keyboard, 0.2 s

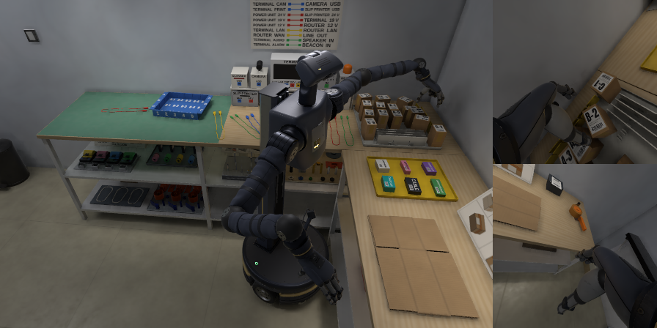R 189 876 527, 0 100 0, 81 0 -59, 96, tips 15 -12 123, 21 106 124, 4 106 125, -13 107 122, -28 104 102. L 984 879 1618, 0 100 0, -89 0 46, 89, tips 15 6 124, 24 -99 126, 6 -99 125, -10 -40 66, -21 -39 60. Base. Camera 1091, -2 62 78, 100 3 0

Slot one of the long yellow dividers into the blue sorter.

L> f36 x1
